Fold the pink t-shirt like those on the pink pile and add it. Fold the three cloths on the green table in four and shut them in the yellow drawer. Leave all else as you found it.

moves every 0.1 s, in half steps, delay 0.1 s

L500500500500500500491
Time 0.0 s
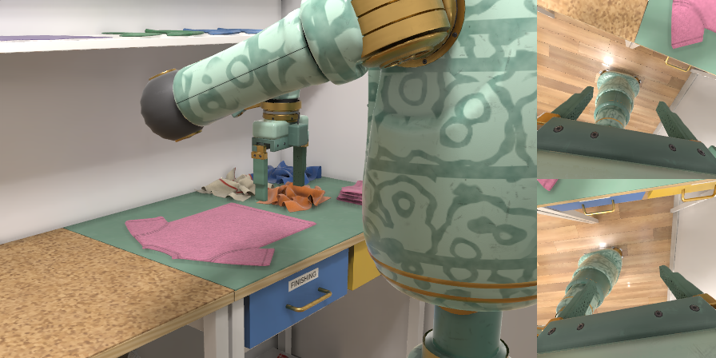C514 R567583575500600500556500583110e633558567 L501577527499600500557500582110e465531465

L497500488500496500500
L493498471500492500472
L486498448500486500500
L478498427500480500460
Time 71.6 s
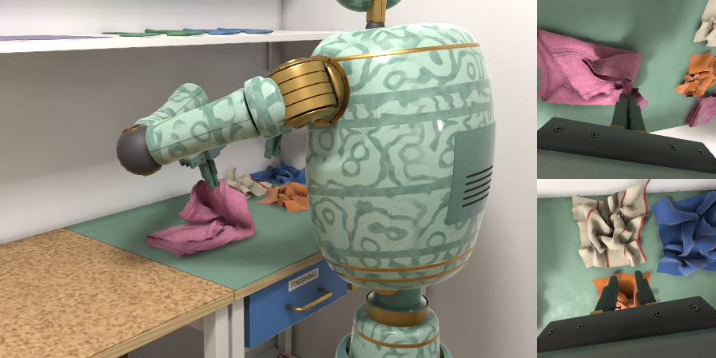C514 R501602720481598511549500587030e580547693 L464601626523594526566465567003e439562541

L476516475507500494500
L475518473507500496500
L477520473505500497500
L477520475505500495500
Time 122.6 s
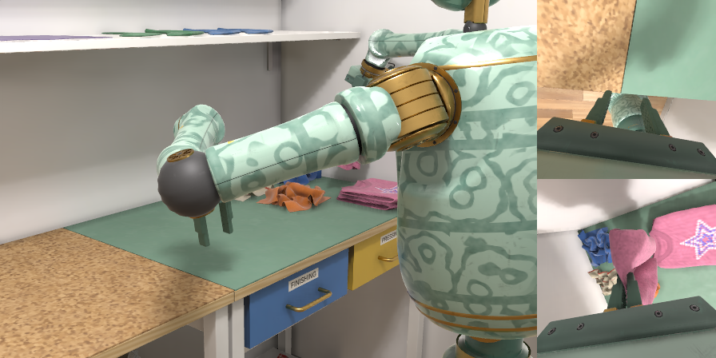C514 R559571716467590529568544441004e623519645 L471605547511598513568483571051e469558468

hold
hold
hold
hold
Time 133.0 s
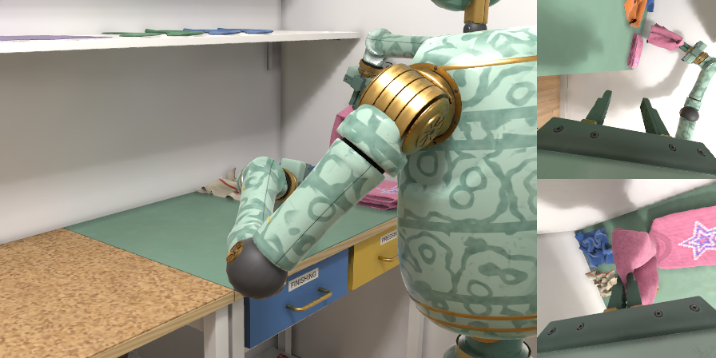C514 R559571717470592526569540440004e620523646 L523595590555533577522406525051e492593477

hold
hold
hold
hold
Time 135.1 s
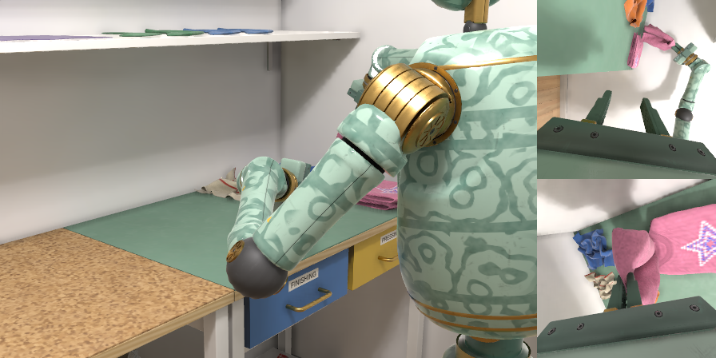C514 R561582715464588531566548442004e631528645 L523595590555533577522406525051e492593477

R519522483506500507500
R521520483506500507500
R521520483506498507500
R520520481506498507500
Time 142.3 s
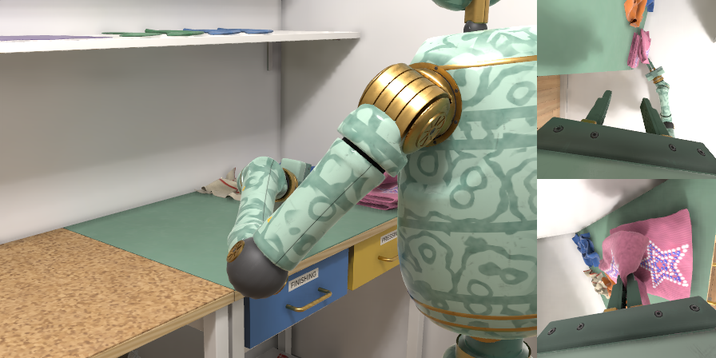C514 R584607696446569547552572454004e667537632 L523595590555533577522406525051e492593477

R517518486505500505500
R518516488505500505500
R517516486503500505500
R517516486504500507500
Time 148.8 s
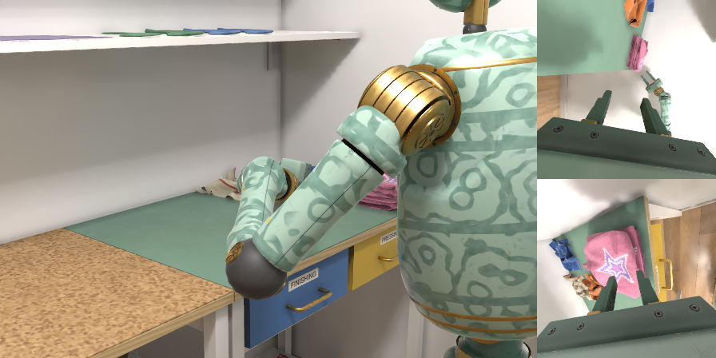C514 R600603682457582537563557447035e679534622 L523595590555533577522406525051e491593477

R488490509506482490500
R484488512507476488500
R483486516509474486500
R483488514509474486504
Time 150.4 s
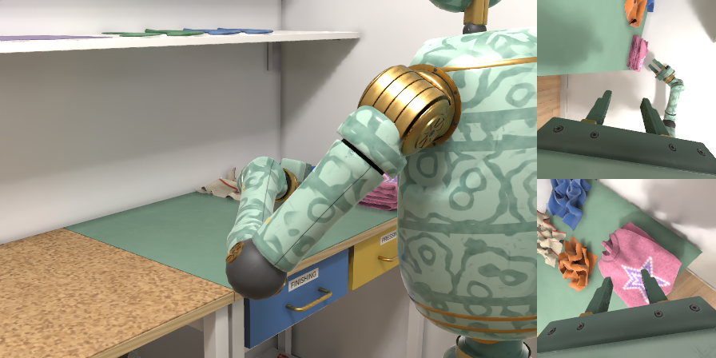C514 R584598695466589529593528523050e660536636 L523595590555533577522406525051e491593477

R473502523505474488500
R473504523507472488503
R473508523507472488500
R471508523505472488500
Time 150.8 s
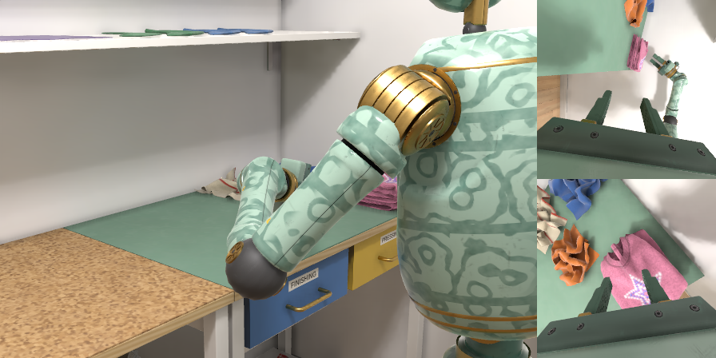C514 R579599700468591527589519541053e653537640 L523595590555533577522406525051e491593477

R473508523505474488500e454500515
R475510523505474488500e450500516
R476512520505472488500
R479514517507472488503
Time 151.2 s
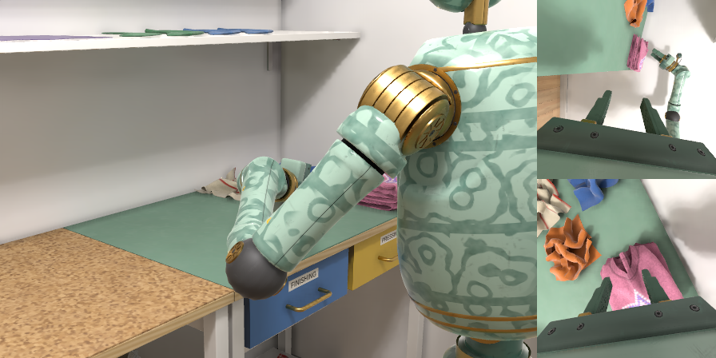C514 R572601706471593523578509562053e640538644 L523595590555533577522406525051e491593477

R485514514507474488500
R490516509505476488500
R491530506504484493500
R495542505501492498500
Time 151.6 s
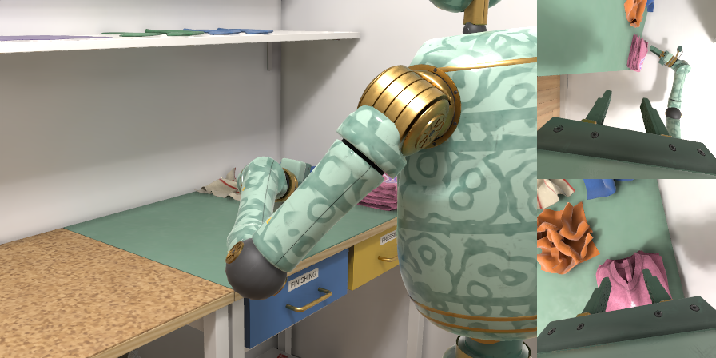C514 R569606708474594523567500574056e633541645 L523595590555533577522406525051e491593477

R499540502
R500528500
R500514498
hold
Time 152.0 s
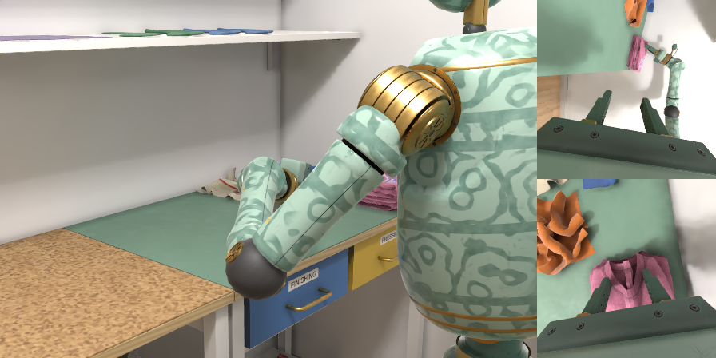C514 R569613709474594522566500575056e631544645 L523595590555533577522406525051e491593477

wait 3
R502500500
R502504500
R500508500
R500510500
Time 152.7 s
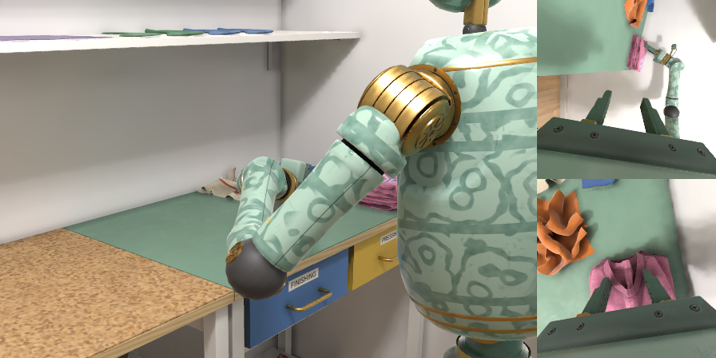C514 R569614709474594522566500575056e631544645 L523595590555533577522406525051e491593477

R500510500
R500510498
R501512498502502500500
R502512500
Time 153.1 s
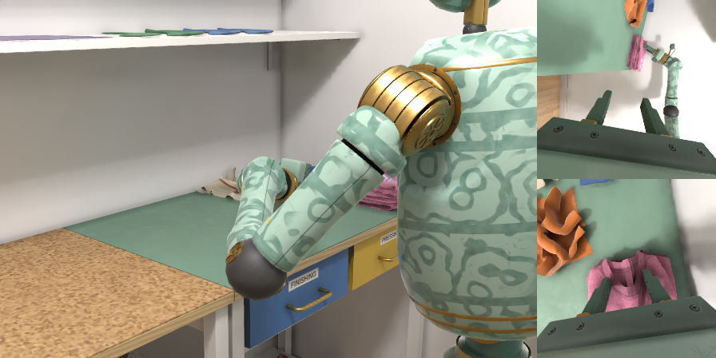C514 R569616709474594523566500575056e630545645 L523595590555533577522406525051e491593477

R500498500500500500500
hold
hold
hold
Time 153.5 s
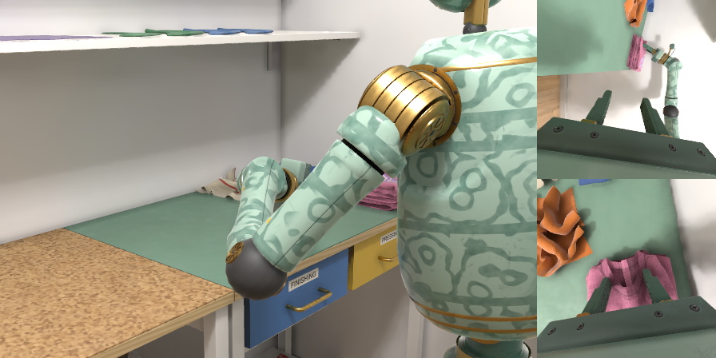C514 R569616709475594523566500575056e630545645 L523595590555533577522406525051e491593477

hold
hold
R500500500500500500507
hold
R500500500500500500507
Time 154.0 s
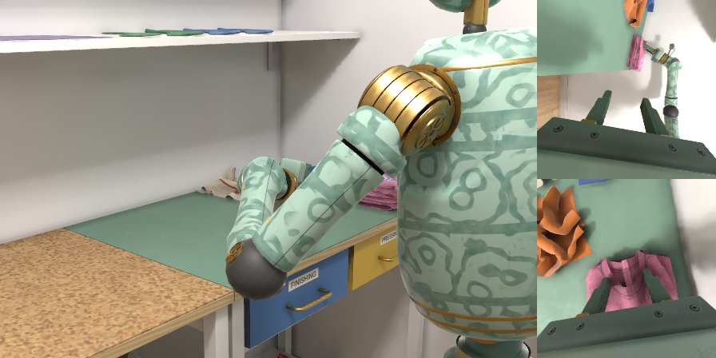C514 R569616709475594523566500575063e630545645 L523595590555533577522406525051e491593477

hold
hold
hold
R501500498500500500507
hold
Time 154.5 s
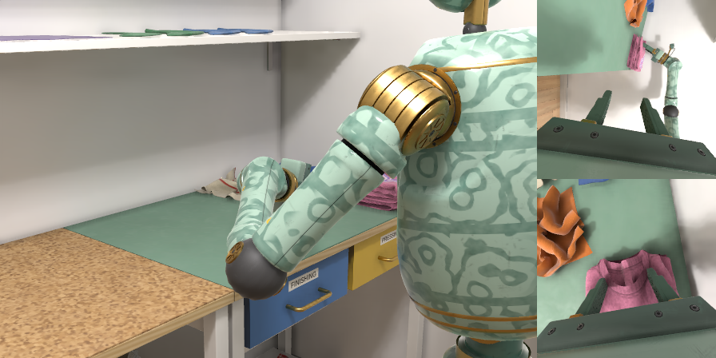C514 R569616709475594523566500575070e630545645 L523595590555533577522406525051e491593477

hold
hold
R500498500500500500507
hold
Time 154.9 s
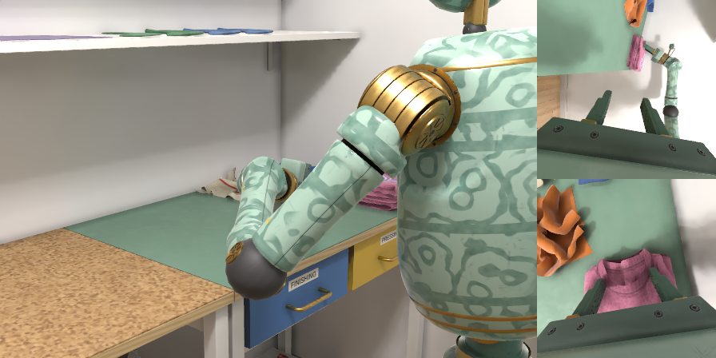C514 R569616709475594523566500575084e630545645 L523595590555533577522406525051e491593477

R500500500500500500507
hold
hold
hold
R500498500500500500507
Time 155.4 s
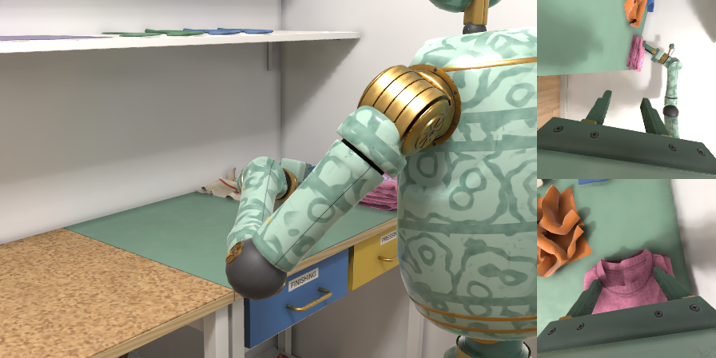C514 R569616709475594523566500575091e630545645 L523595590555533577522406525051e491593477

hold
hold
hold
R501486498500500502500
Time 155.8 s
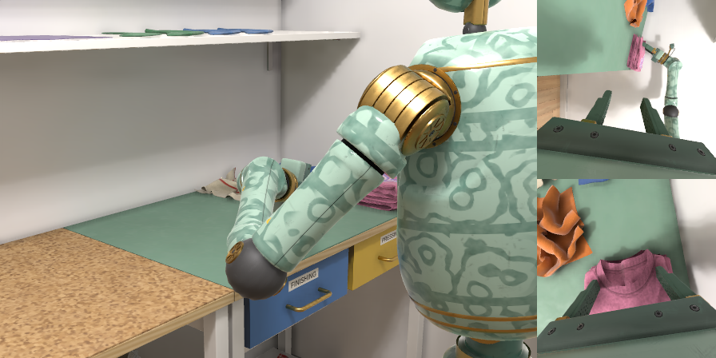C514 R569616709475594523566500575098e630545645 L523595590555533577522406525051e491593477

R501468498
R503450497503500503500
R502440493505498503495
R507446488506492501500
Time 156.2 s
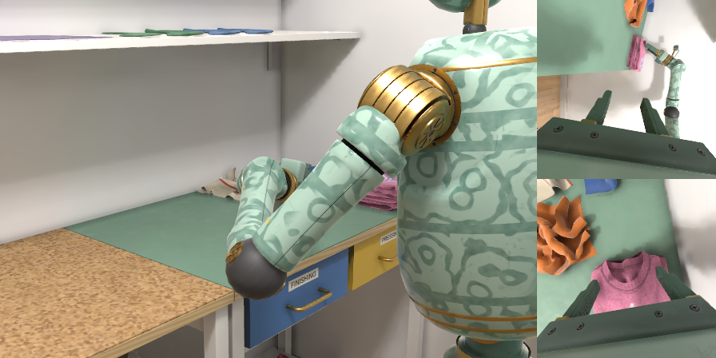C514 R569607708473593525566499575094e635541645 L523595590555533577522406525051e491593477

R509458479508484500491
R514470466512478499500
R519478452514476497494
R523484443512476497500
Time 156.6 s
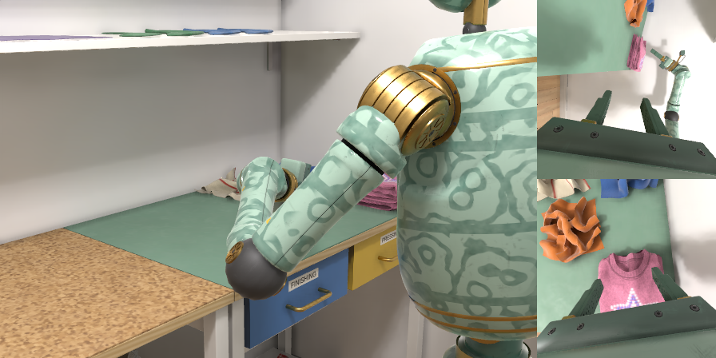C514 R572600701470591528554492584079e646539642 L523595590555533577522406525051e491593477

R525488441508478498495
R525492441507482496500
R525492441507484496496
R524494439506484499500
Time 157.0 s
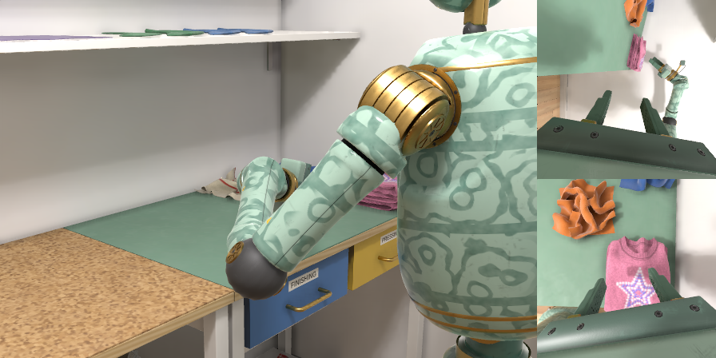C514 R578597688468590530541485590070e658537637 L523595590555533577522406525051e491593477

R524496439506486499496
R524498439505486497500
R524498439505486497496
R526498438506488499500
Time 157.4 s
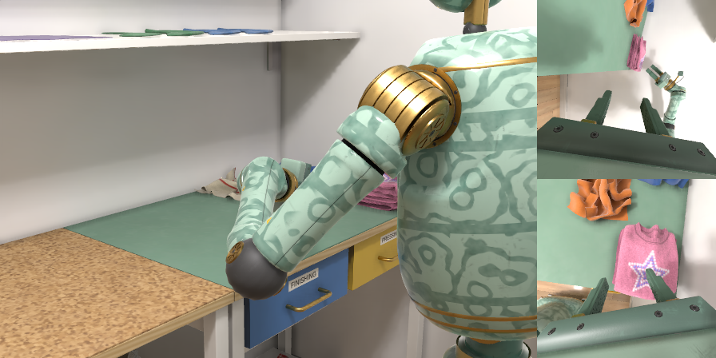C514 R583597674466589531531479593062e668535631 L523595590555533577522406525051e491593477

R525498443504490499500
R519500452503490497500
R512500464
R506500482500496500500
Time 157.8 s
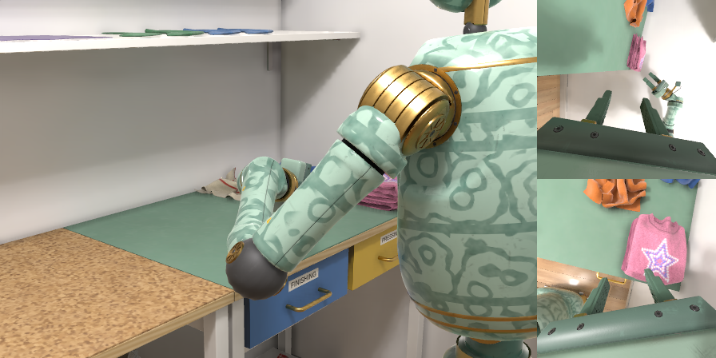C514 R587597664465588532525476594062e674534626 L523595590555533577522406525051e491593477

hold
R502500500
hold
R501500498500500500497
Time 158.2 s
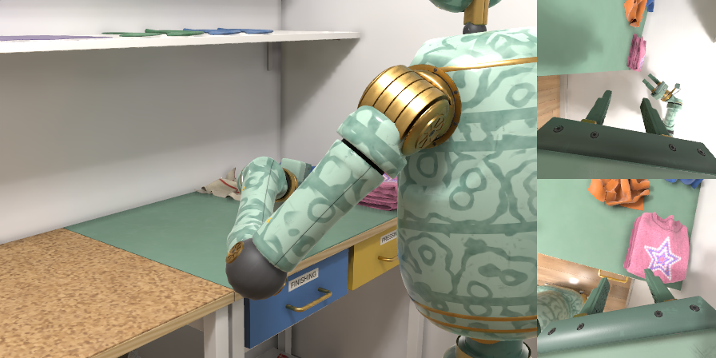C514 R588597663464588531524476594062e675534626 L523595590555533577522406525051e491593477

R504506493504496499500
R509514486508490498496
R515522478514482497500
R518528473518478496500e522504480
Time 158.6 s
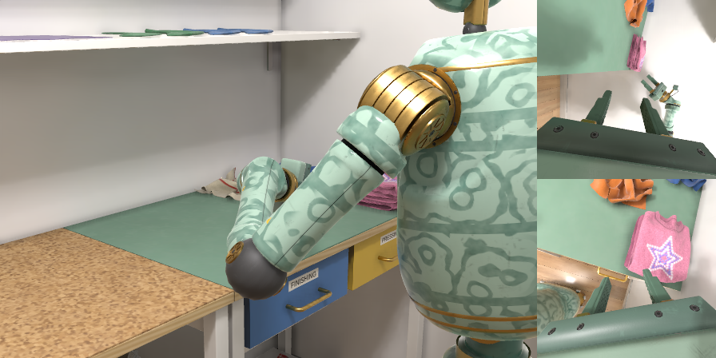C514 R589600660463587534516470594056e677533624 L523595590555533577522406525051e491593477

R520532471518476496500
R520532471517476494496
R518534473517476494500
R517534475518476496497
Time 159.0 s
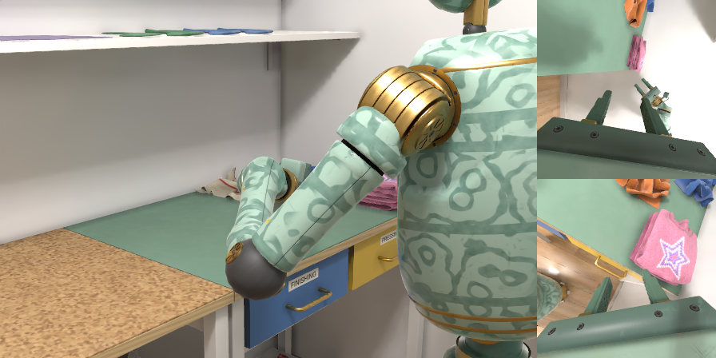C514 R593607654460583538498458591052e681533620 L523595590555533577522406525051e491593477

R515532476518476496500
R513532478518476496500
R512534483518476496500
R509534486517476494495
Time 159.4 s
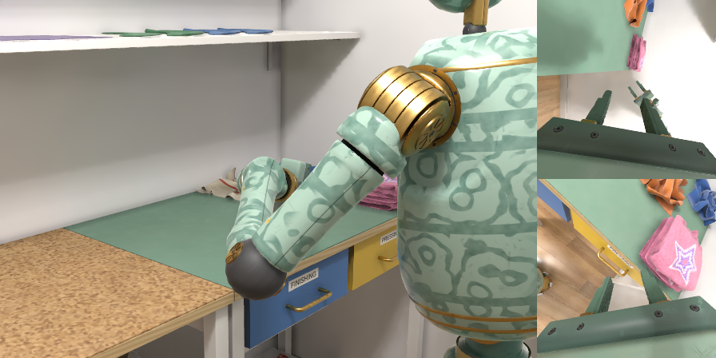C514 R596614650456580541483447583049e682533618 L523595590555533577522406525051e491593477

R507536488517476494500
R506540490518478496500
R504550491518478496500
R504556493519480495496
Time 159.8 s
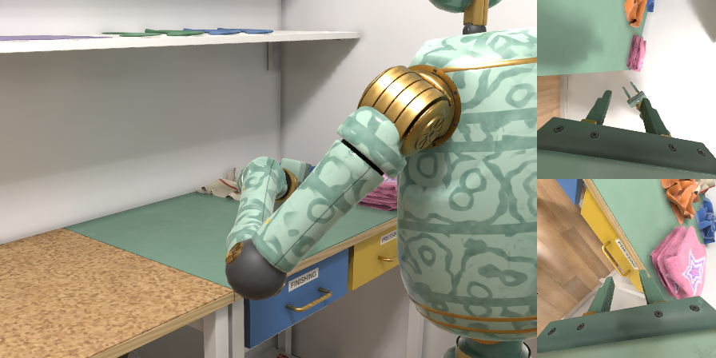C514 R598624647451576544465437570044e680536621 L523595590555533577522406525051e491593477

R502560493519482495500
R501560494519482495497
R501562494518482496500
R501560496518482496500e452532532
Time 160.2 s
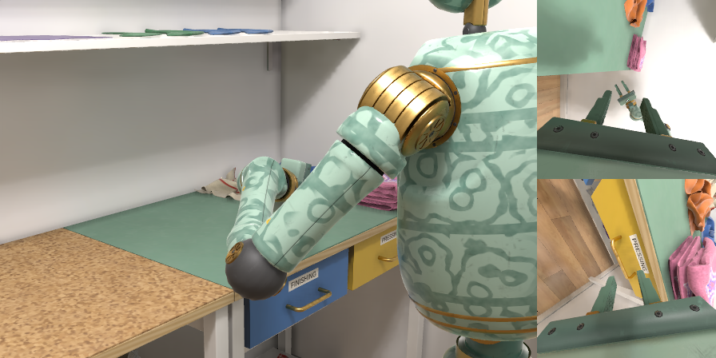C514 R598638646447571547454430555037e670541630 L523595590555533577522406525051e491593477

R501548496514486497500e467534518
R501534496510490498500
R500516500
hold
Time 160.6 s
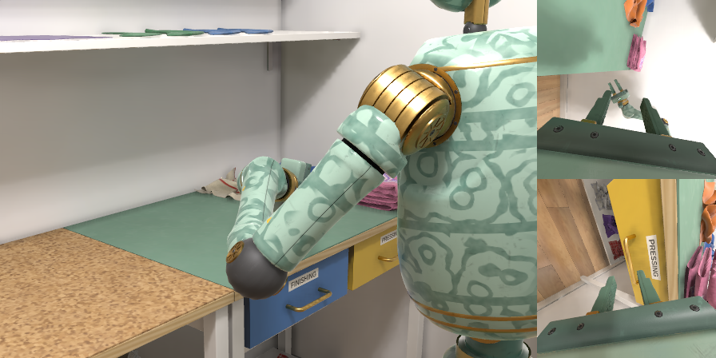C514 R598646646445568548449427545037e665547632 L523595590555533577522406525051e491593477

hold
hold
R497504503
R490510509
R485514514
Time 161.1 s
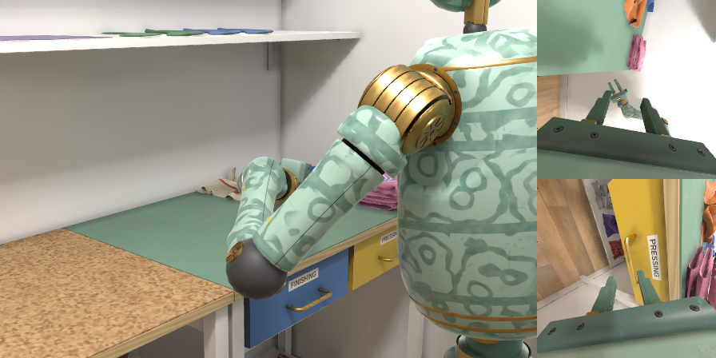C514 R598646647445568548449427545037e663548633 L523595590555533577522406525051e491593477

R482518519
R478520520
R478522520
R480522519501500498500
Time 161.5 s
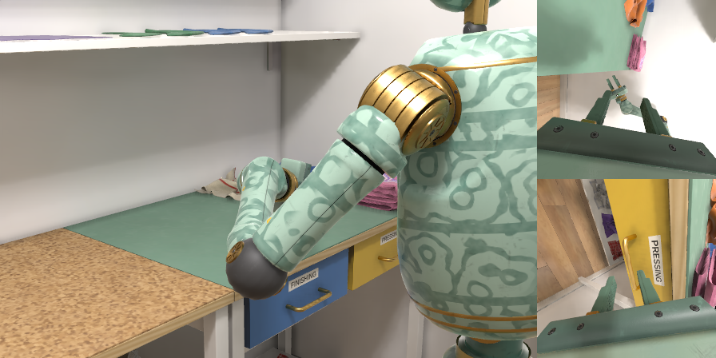C514 R593651651445568548449427545037e658552635 L523595590555533577522406525051e491593477

R480522519
R478520520
R480520519
R485516514
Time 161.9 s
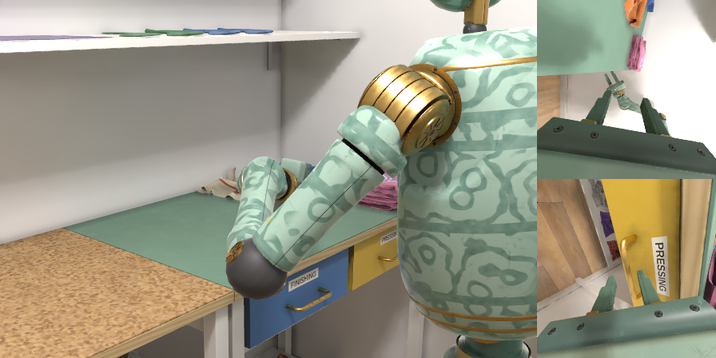C514 R589656655445568548448427545037e653556636 L523595590555533577522406525051e491593477

R490510509
R495504505
hold
hold
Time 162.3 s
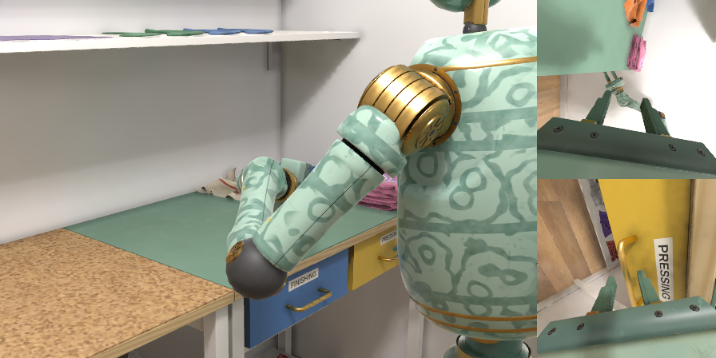C514 R587658657446568548448427545037e651557637 L523595590555533577522406525051e491593477

hold
R500500500500500500463
hold
hold
hold
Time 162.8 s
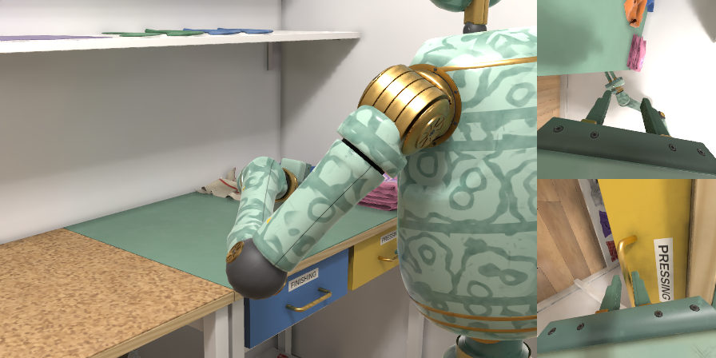C514 R586657658445568549449427545010e651557637 L523595590555533577522406525051e491593477

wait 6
R509502494
R514502489
R524502478
R537502466
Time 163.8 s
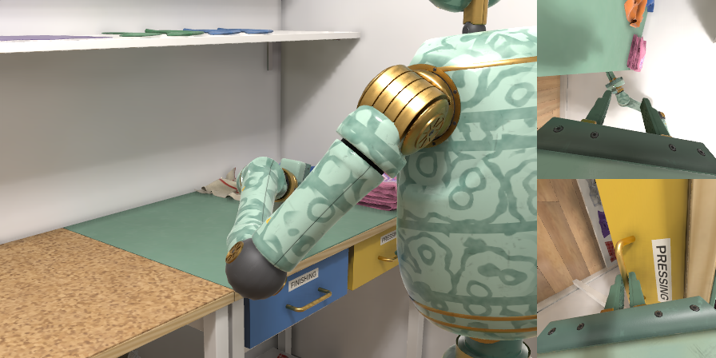C514 R586657657445568549449426544010e652557637 L523595590555533577522406525051e491593477

R544502461
R542502461
R543502463
R542502461
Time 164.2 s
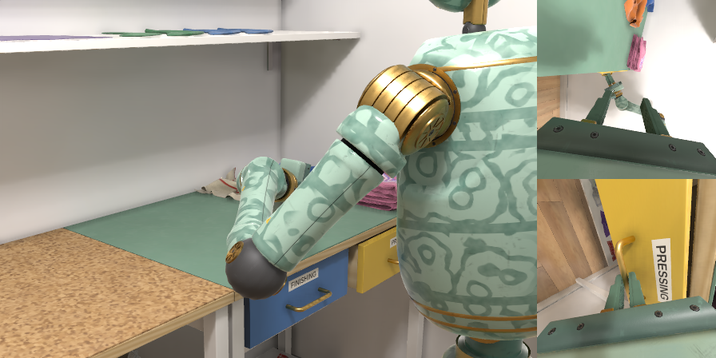C514 R592657652445567549449426544010e655557635 L523595590555533577522406525051e491593477

R544502461
R544502461
R544502461
R544502461
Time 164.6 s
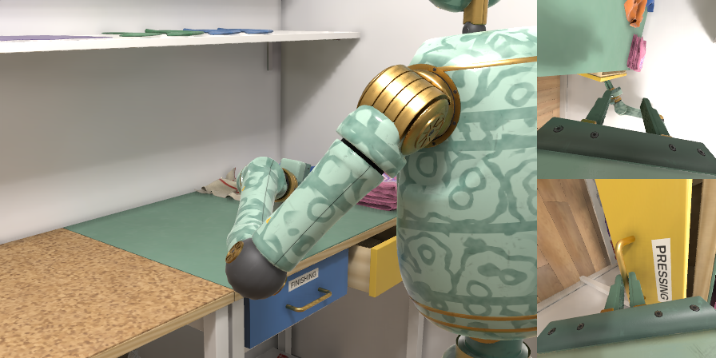C514 R600657645445567549449426544010e660556633 L523595590555533577522406525051e491593477

R542502461
R544502461
R544502461
R544502461
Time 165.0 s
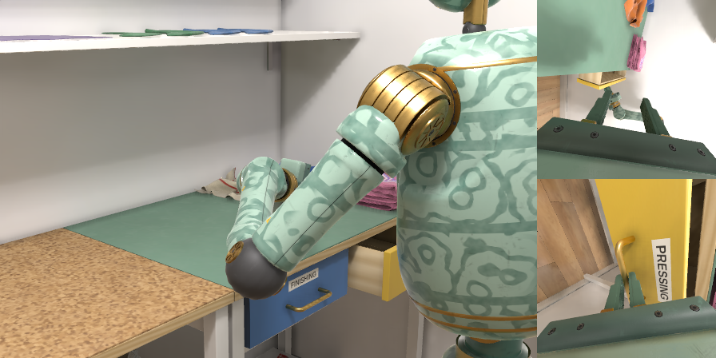C514 R607657640445567550449426544010e662555632 L523595590555533577522406525051e491593477

R544502461495500497500
R544502461
R544500461
R544500459
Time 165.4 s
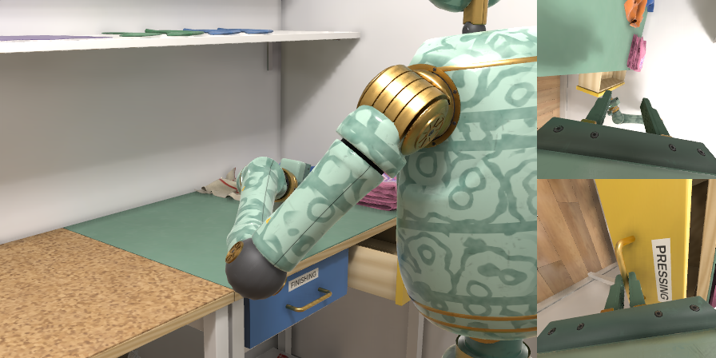C514 R614657634445567549449426544010e664555630 L523595590555533577522406525051e491593477

R542500461
R542500461
R542500459
R544500459
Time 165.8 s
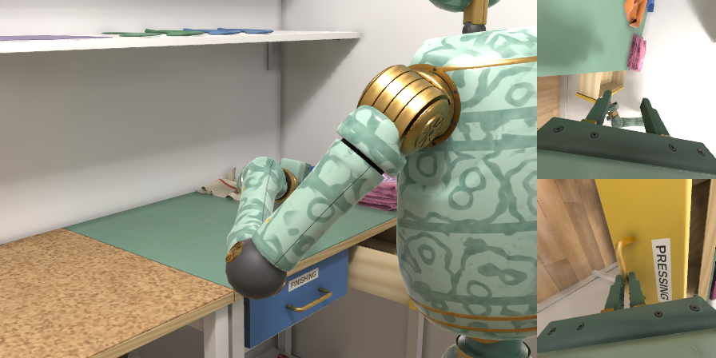C514 R621657628445567549449426544010e666556629 L523595590555533577522406525051e491593477

R540500462
R531500468
R523500476
hold
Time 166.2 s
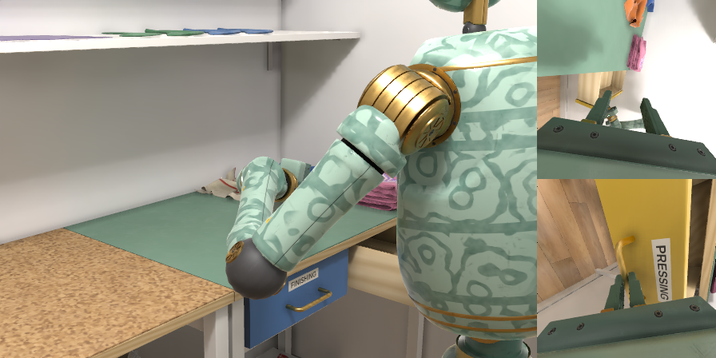C514 R626657623445567549449426544010e667557628 L523595590555533577522406525051e491593477

hold
hold
R513500485496498499500
R516500482
R518500479
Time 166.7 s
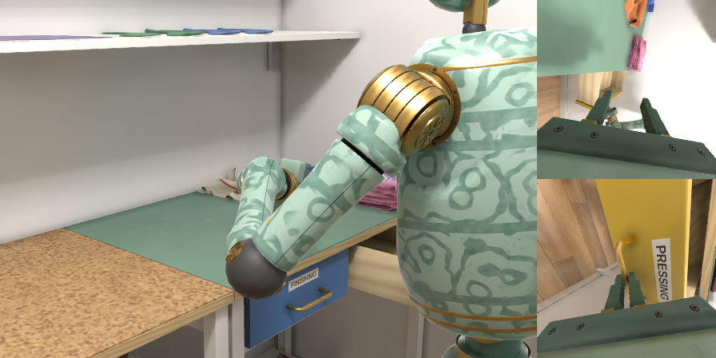C514 R627657622445567549449426544010e667557628 L523595590555533577522406525051e491593477

R518500479
R518500479
R520500479
R520500479
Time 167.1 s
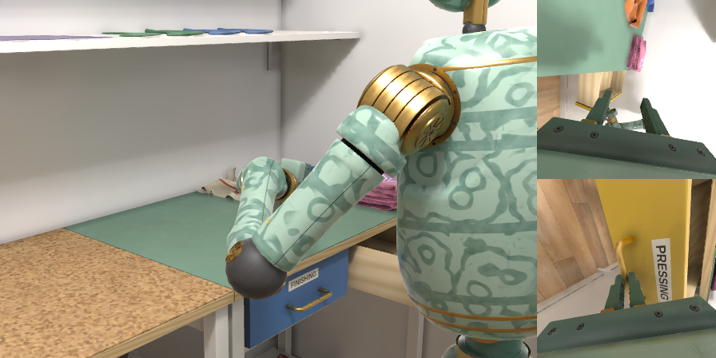C514 R629657620445567549449426544010e668557627 L523595590555533577522406525051e491593477

R518500479
R518500481
R518500481
R520500479
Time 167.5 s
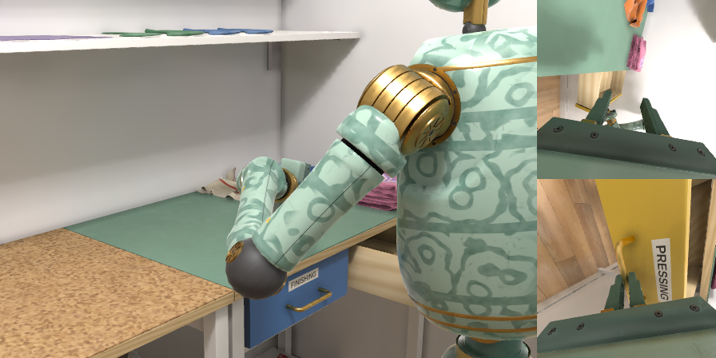C514 R631657619445567549449426544010e668558627 L523595590555533577522406525051e491593477

R520500479
R520500479
R518500481
R518498481
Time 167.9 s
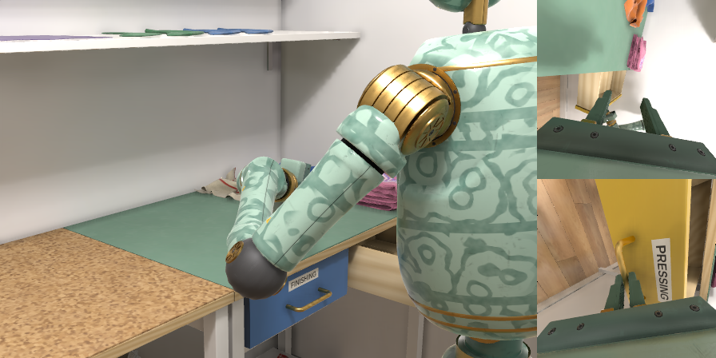C514 R633657617445567549449426544010e668558626 L523595590555533577522406525051e491593477

R520498479
R520498479
R520498479
R518498481
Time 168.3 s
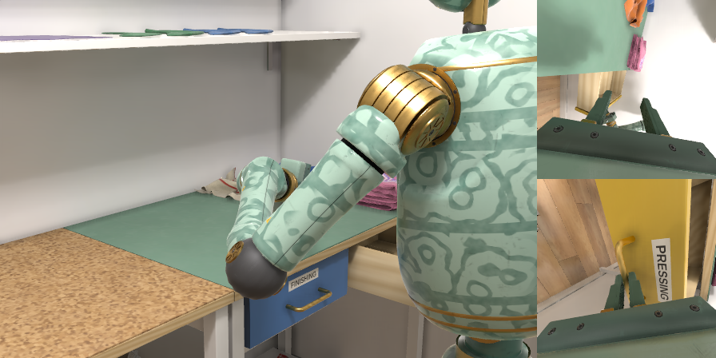C514 R635657616445567549449426544010e669559626 L523595590555533577522406525051e491593477

R518498481
R520498479
R520498479
R520498479
